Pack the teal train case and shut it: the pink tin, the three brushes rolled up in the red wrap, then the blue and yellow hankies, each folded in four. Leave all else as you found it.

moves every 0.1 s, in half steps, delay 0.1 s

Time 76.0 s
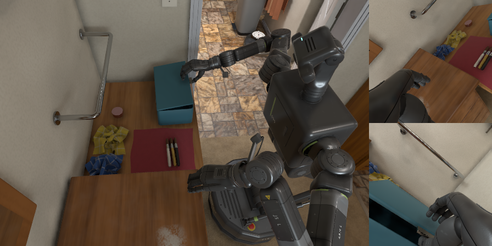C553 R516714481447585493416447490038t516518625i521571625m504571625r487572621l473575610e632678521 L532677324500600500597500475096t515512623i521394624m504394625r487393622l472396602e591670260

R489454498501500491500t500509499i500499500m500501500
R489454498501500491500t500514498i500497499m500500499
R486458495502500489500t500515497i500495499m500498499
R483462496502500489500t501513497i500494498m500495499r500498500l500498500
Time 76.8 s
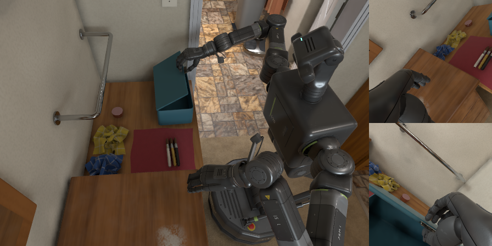C553 R510698480460592495409460488015t516534622i521562624m504566624r487565621l472567610e619665525 L532677324500600500597500475096t515512623i521394624m504394625r487393622l472396602e590670260

R469470496502500487500t499488502m500502501l500504500
R467470495503500485500t500495500
R467470495503500485500
R467472495503500485500t500502500
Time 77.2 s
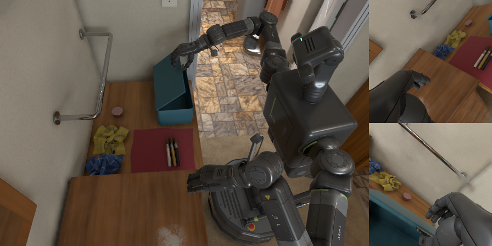C553 R504693479470595496406470487034t515519625i521568626m504568626r487569621l472571609e608664527 L532677324500600500597500475096t515512623i521394624m504394625r487393622l472396602e590670260

R468474493503500485500t500504500
R473478494502500487500t499506500
R483486496t499507499
R494492498501500498500t500507499
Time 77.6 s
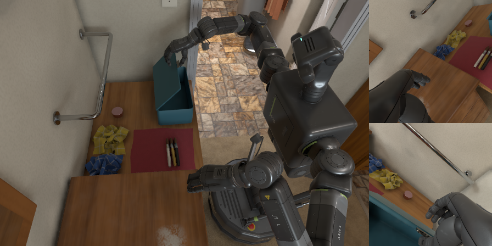C553 R498688478480598497403480487033t515520625i521568626m504568625r487569621l472571609e595664527 L532677324500600500597500475096t515512623i521394624m504394625r487393622l472396602e590670260

Rt500507499
Rt500506499
Rt500505499
hold
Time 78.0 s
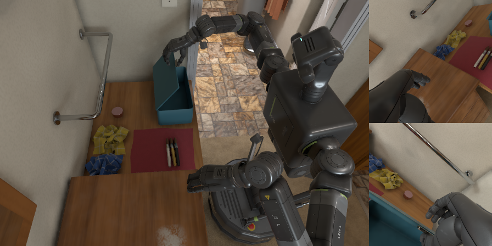C553 R498687478481598498403481487028t515525625i521568626m504568625r487569621l472571609e593664526 L532677324500600500597500475096t515512623i521394624m504394625r487393622l472396602e590670260

R489494498501500496500
R476490496501500491500
R467484495501500488500
R463482494502500487500
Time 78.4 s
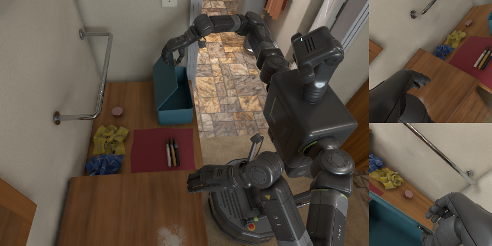C553 R496686478484599498402484487027t515526624i521568626m504568625r487569621l472571609e589664526 L532677324500600500597500475096t515512623i521394624m504394625r487393622l472396602e590670260

R461482493503500485500
R460484495503502485500
R460486492503502485500
R461490493503500485500t501503500
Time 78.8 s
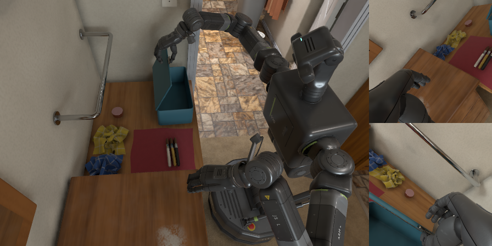C553 R488683477494600499401494487027t515526624i521568626m504568625r487569621l472571609e576664522 L532677324500600500597500475096t515512623i521394624m504394625r487393622l472396602e590670260

R460494492503498485500e445488475
R457498492503500485500t501502500
R456498494503500485500
R454500493503500485500
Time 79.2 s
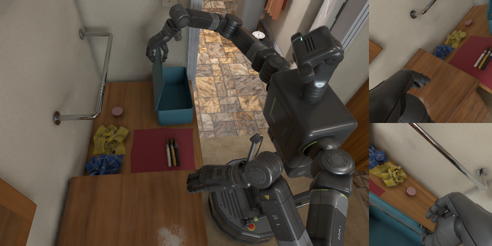C553 R480682476506600500401506487027t515526624i521568626m504568625r487569621l472571609e563662517 L532677324500600500597500475096t515512623i521394624m504394625r487393622l472396602e591670260

R456498494503500485500
R458498494503500485500
R467498495503500488500
R475498495501500491500
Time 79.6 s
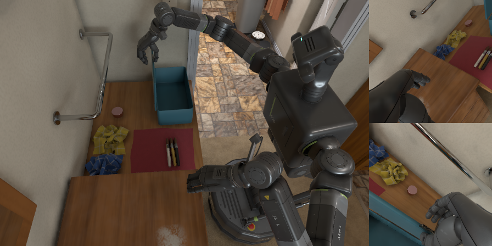C553 R471682475518598502402518487027t515526624i521568626m504568625r487569621l472571609e551660508 L532677324500600500597500475096t515512623i521394624m504394625r487393622l472396602e591670260

R485498497501500496500
Rt500501500
hold
hold
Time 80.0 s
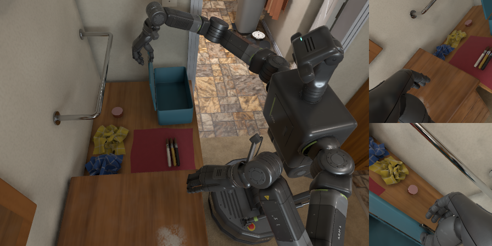C553 R467682474522597503403522487027t515526625i521568626m504568625r487569621l472571609e547659504 L532677324500600500597500475096t515512623i521394624m504394625r487393622l472396602e591670260

Rt499501499
hold
R503496499
R506496499
Rt499500500
R503496499t500499500
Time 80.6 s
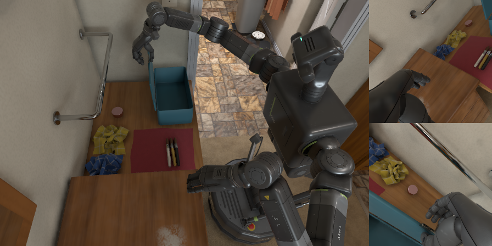C553 R467682474522598503403522487027t515526624i521568626m504568625r487569621l472571609e547659504 L532677324500600500597500475096t515512623i521394624m504394625r487393622l472396602e591670260

hold
Rt501499501
R501498498
R498498499501500498500
R494500498
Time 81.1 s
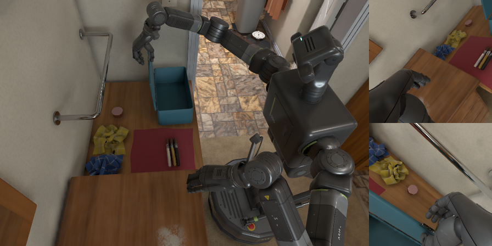C553 R467682474522598503403522487028t515525624i521568626m504568625r487569621l472571609e547659504 L532677324500600500597500475096t515512623i521394624m504394625r487393622l472396602e591670260

R492500497501500496500
R492500497
R503498499500500500500t500502499
hold
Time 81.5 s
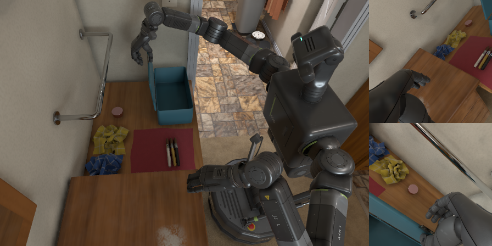C553 R466682474525597503404525487029t515524625i521568626m504568625r487569621l472571609e545658502 L532677324500600500597500475096t515512623i521394624m504394625r487393622l472396602e591670260

hold
R503496499
hold
hold
R504484498t500498501i500502500m500502500r500501500l500502500
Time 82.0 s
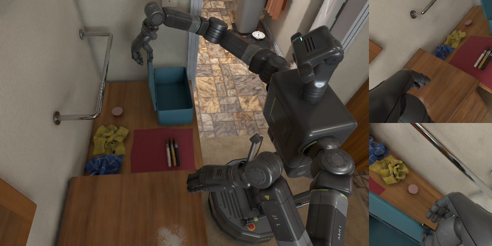C553 R466682474524597503404524487027t515526624i521568626m504568625r487569621l472571609e545659503 L532677324500600500597500475096t515512623i521394624m504394625r487393622l472396602e591670260

R504470498501500503500t500496501i500504500m500504500r500504500l500504500
R506460499501500506500t500496500
R507456500500500507500
R509456501500500507500
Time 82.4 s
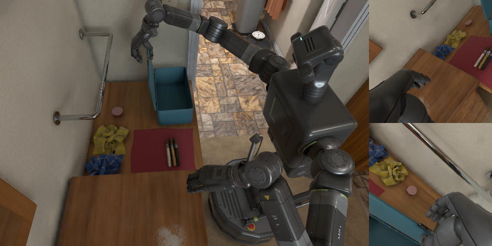C553 R467678474522597503403522487034t515523625i521571626m504571625r487572621l472574610e545657503 L532677324500600500597500475096t515512623i521394624m504394625r487393622l472396602e591670260

R511462498499500509500
R525468488499498509500
R541472475498498511500
R564474456498498511500
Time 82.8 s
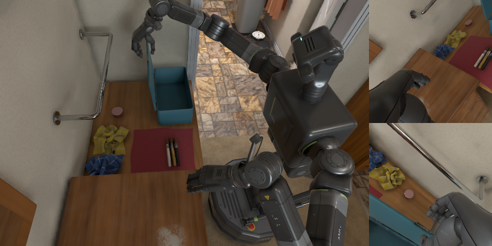C553 R469670473516599503402516487036t515521624i521572626m504572626r487573621l472575609e547656504 L532677324500600500597500475096t515512623i521394624m504394625r487393622l472396602e591670260

R583478443497498512500
R593484435498498511500
R594490433499500509500e530498523
R591494434498500506500
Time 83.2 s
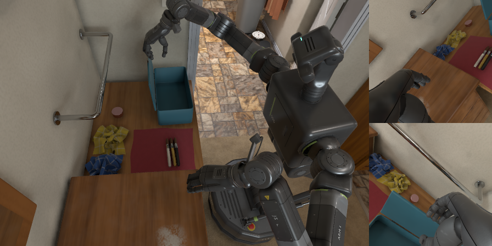C553 R484666463507600501401508485036t515521624i521572626m504572626r487573621l472575609e554657510 L532677324500600500597500475096t515512623i521394624m504394625r487393622l472396602e591670260

R590498435498498503500
R592500432498498503500
R595502432499498504500
R594500433
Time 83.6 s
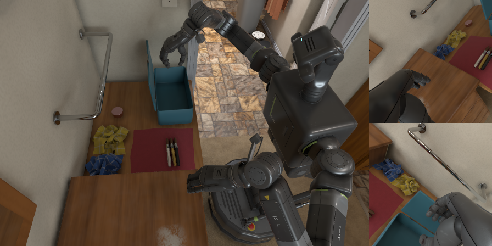C553 R502666449503600501401503485036t515521624i521572626m504572626r487573621l472575609e558656513 L532677324500600500597500475096t515512623i521394624m504394625r487393622l472396602e591670260

R587502440500498500500
R571500449500498500500
R555502462e485480487
R532500478
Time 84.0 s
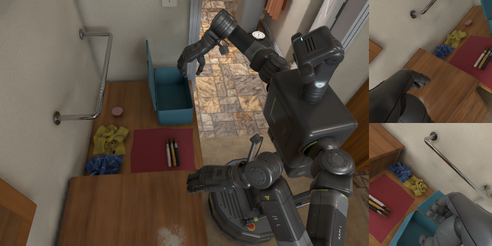C553 R519667437500600501401500484036t515521624i521572626m504572626r487573621l472575609e555654510 L532677324500600500597500475096t515512623i521394624m504394625r487393622l472396602e591670260

R513498492498500499500
hold
hold
hold
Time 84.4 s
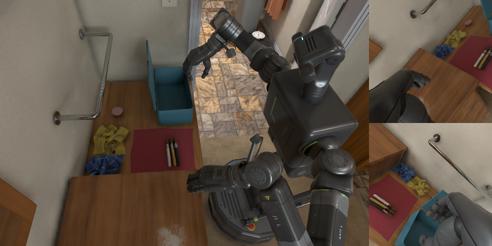C553 R523667434500600500401500483036t515521624i521572626m504572626r487573621l472575609e554652509 L532677324500600500597500475096t515512623i521394624m504394625r487393622l472396602e591670260

B502499496
B509497486
B518493471
B527489456
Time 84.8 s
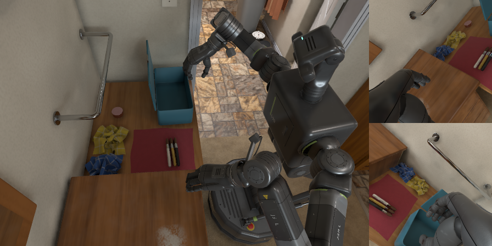C553 R523666436500600500401500485036t515521624i521572626m504572626r487573621l472575609e554652511 L530677325499600500597501474096t515512623i521394624m504394625r487393622l472396602e587670261

B534485443
B540482434
B543481428
B543480427
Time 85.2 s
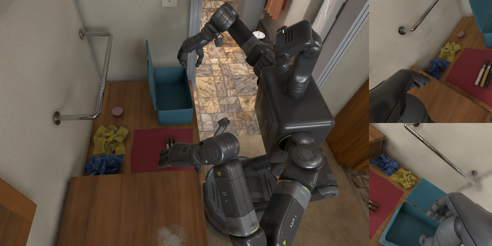C553 R516667455501600500400501501036t515521624i521572626m504572626r487573621l472575609e559652524 L506677345500600500591500459096t515512623i521394624m504394625r487393622l472396602e553670272

B542481429
B539482434
B533485443
B527488455
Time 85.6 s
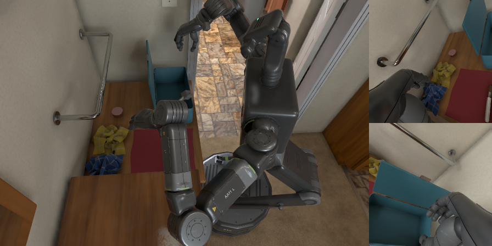C553 R512667482501600500402501521036t515521624i521572626m504572626r487573621l472575609e569652540 L479678377500600500581500441096t515512623i521394624m504394625r487393622l472396602e511670295

B518493470
B509497486
hold
hold
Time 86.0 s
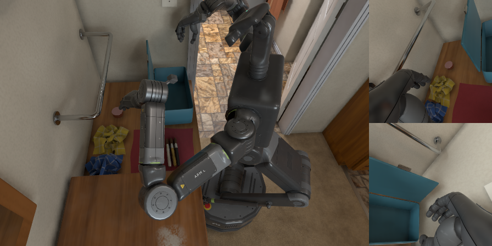C553 R513667495501600500405501531036t515521624i521572626m504572626r487573621l472575609e575652547 L470677394500600500575500433096t515512623i521394624m504394625r487393622l472396602e493669309

hold
hold
hold
hold
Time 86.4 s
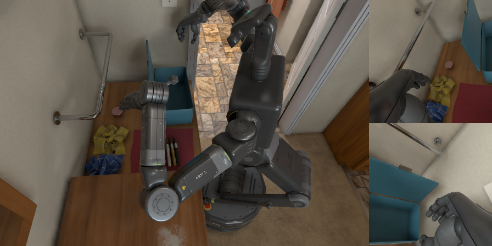C553 R513667494501600500405501531036t515521624i521572626m504572626r487573621l472575609e575652547 L470677392500600500575500434096t515512623i521394624m504394625r487393622l472396602e494670309

hold
hold
L497526505500502500500t500496501i500504501m500504500r500505500l500503502
L489556509500504500500m500505500
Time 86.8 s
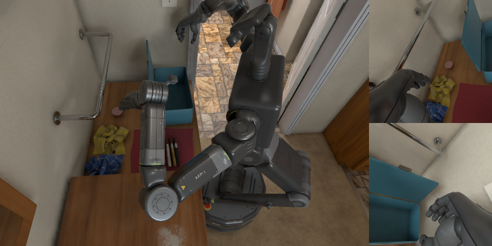C553 R513667494501600500405501531036t515521624i521572626m504572626r487573621l472575609e575652547 L470678393500600500575500434096t515512623i521394624m504394625r487393622l472396602e493670309

L485582512500504500500i500505501m500505500r500505500l500503502
L484592513500504500500t500494500i500505500m500505500r500505500l500504502
L482602516500506500500t500497500i500502500m500501500
L479606520500506500500t500490502i500504501m500502500r500503500
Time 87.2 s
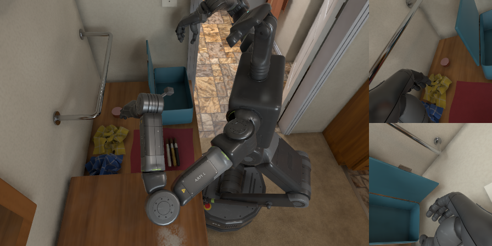C553 R513667494501600500405501531036t515521624i521572626m504572626r487573621l472575609e575652547 L467695396501600500572500431089t515505624i521402626m504400625r488401622l472401605e496676307

L477604523501506503500t500499500i500501500m500502500l500499500
L476598525501506503500t500492501i500504501l500501500
L475588526500506500500t500486501i500507501m500504501
L474574528500504500500t500503499i500499499m500501500
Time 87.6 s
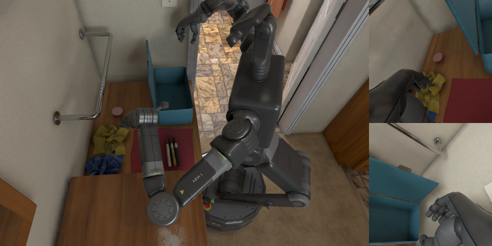C553 R513667494501600500405501531036t515521624i521572626m504572626r487573621l472575609e575652547 L462717400500600500569500428080t515499625i521405626m504402625r488402622l472403606e497686308

L469560535502504501500e486528531
L464550543502504501500e480524540
L458542554
L456538562501502503500
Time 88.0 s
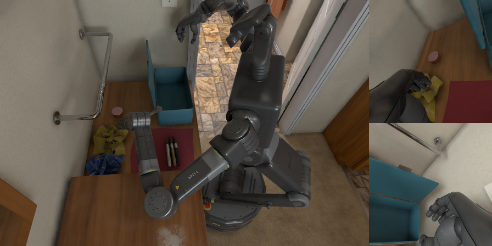C553 R513667494501600500405501531036t515521624i521572626m504572626r487573621l472575609e575652547 L454729408501600500567500426084t515503624i521403625m504403625r488402622l473406607e495693315

L454534568
L451528573500502500500
L453524572500502500500
L456520569
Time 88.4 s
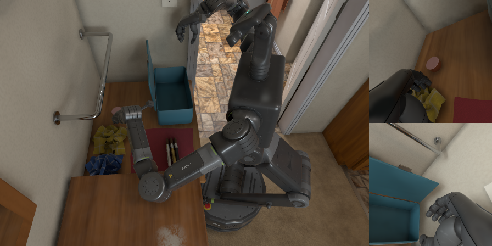C553 R513667494501600500405501531036t515521624i521572626m504572626r487573621l472575609e575652547 L444737423501600499566499425085t515503624i521403625m504403625r488402622l473406607e489698330

L457514567
L457510567
L458510568
L458508568
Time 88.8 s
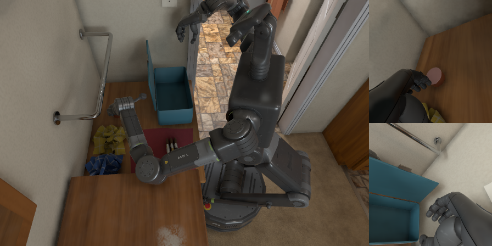C553 R513667494501600500405501531036t515521624i521572626m504572626r487573621l472575609e575652547 L435741437501600499566499424085t515503624i521403625m504403625r488402622l473406607e484700346

L461506565
L463504562
L471504550
L478502536
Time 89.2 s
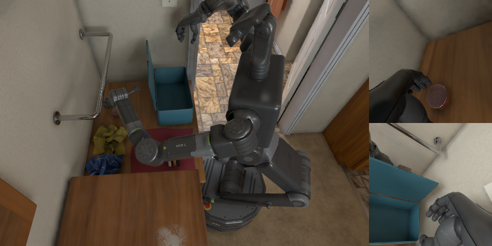C553 R513667495501600500405501531036t515521624i521572626m504572626r487573621l472575609e575652547 L427743451501600499566499424085t515503624i521403625m504403625r488402622l473406607e482698363

L488498518
L497496505
hold
hold
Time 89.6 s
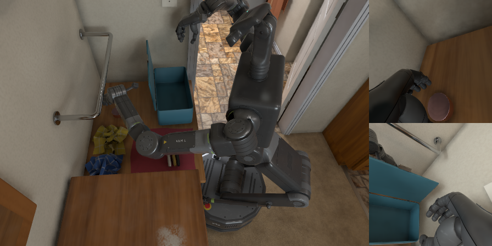C553 R513667495501600500405501531036t515521624i521572626m504572626r487573621l472575609e575652547 L425743455500600500566499425085t515503624i521403625m504403625r488402622l473406607e482697370

hold
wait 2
L501502498
L501508498
L501510498
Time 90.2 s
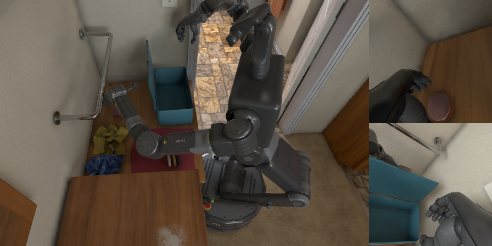C553 R513667495501600500405501531036t515521624i521572626m504572626r487573621l472575609e575652547 L425744455500600500566500425085t515503624i521403625m504403625r488402622l473406607e482697370

L502510497502502501500
L502510497
L501510496
L501508498
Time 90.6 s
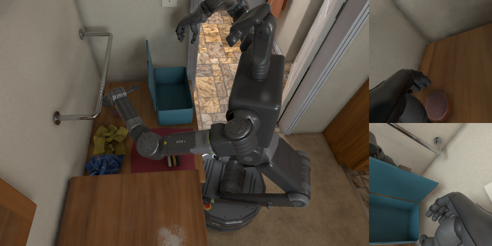C553 R513667495501600500405501531036t515521624i521572626m504572626r487573621l472575609e575652547 L425746455500600500565500424085t515503624i521403625m504403625r488402622l473406607e483698370

L501510498
L501510498e499498502
L499510497
L501508496
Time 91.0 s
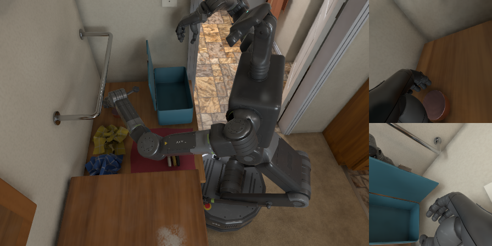C553 R513667495501600500405501531036t515521624i521572626m504572626r487573621l472575609e575652547 L425749455500600500565500424085t515503624i521403625m504403625r488402622l473406607e483699370

L502510497
L501508498
L501508498
L501506498
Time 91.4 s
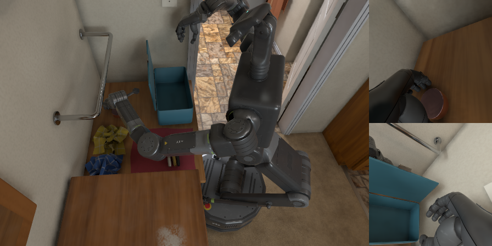C553 R513667495501600500405501531036t515521624i521572626m504572626r487573621l472575609e575652547 L425751454500600500565500424085t515503624i521403625m504403625r488402622l473406607e483700370

hold
hold
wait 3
L502496497
hold
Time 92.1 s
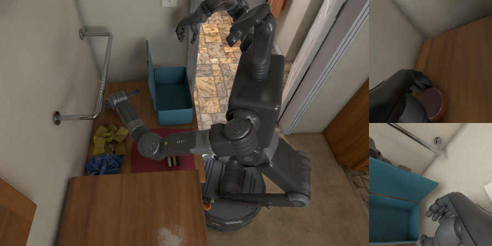C553 R513667495501600500405501531036t515521624i521572626m504572626r487573621l472575609e575652547 L425752454500600500565500424085t515503624i521403625m504403625r488402622l473406607e484700370

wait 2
Lt500494500i500506500m500505500r500505500l500506502
Lt500488500i500512500m500510500r500510500l500511502
Lt500487500i500514500m500512500r500512500l500513501
Lt500487500i500514500m500512500r500512500
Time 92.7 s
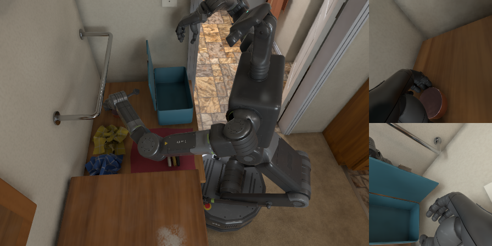C553 R513667495501600500405501531036t515521624i521572626m504572626r487573621l472575609e575652547 L425752454500600500565500424075t515498624i521409625m504408625r488407622l473413610e483700370

Lt500488500i500512500m500512500r500512500l499501499
Lt500495500i500505500m500510500r500510500l499503500
Lt500502500i500499500m500505500r500505500
Lt500499500i500501500m500499500r500504500l500504500
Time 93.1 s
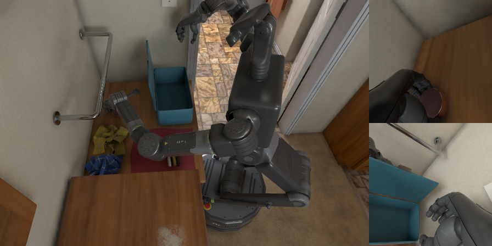C553 R513667495501600500405501531036t515521624i521572626m504572626r487573621l472575609e575652547 L425752454500600500565500424051t515487624i521421625m504422625r488422622l472420609e483700370

Lt500491500i500504500m500500499
Lt500485498i500507499m500502499
Lt501485498i500507499m500504499
Lt501486498i500510499m500506499r500502500l500502500
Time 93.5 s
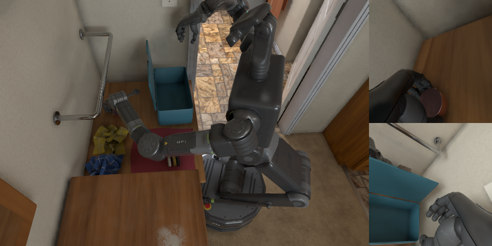C553 R513667495501600500405501531036t515521624i521572626m504572626r487573621l472575609e575652547 L425752454500600500565500424049t515486624i521421625m504421625r488426622l472424609e483700370

Lm500507499
Lr500502500
Li499510499
hold
L503486495
L507470493
L508458491
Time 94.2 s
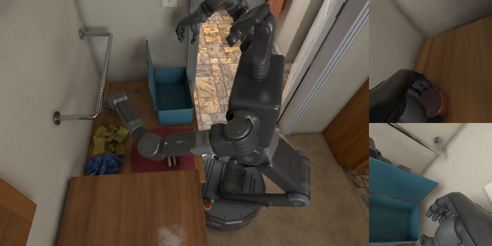C553 R513667495501600500405501531036t515521624i521572626m504572626r487573621l472575609e575652547 L425752454500600500565500424049t515486624i521422625m504422625r488428622l472426609e483700370

L511456491500498500500
L513464480
L518474466
L526484448500502500500
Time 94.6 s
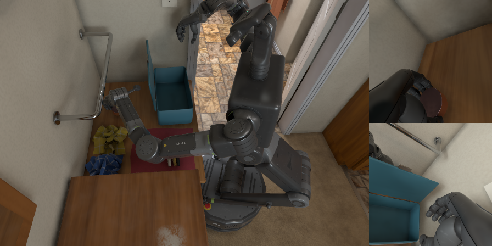C553 R513667495501600500405501531036t515521624i521572626m504572626r487573621l472575609e575652547 L427744452500600500566500425049t515486624i521422625m504422625r488428622l472426609e482698365

L532486432
L537486421500504500500
L542488413e514498405
L545488412498504499500
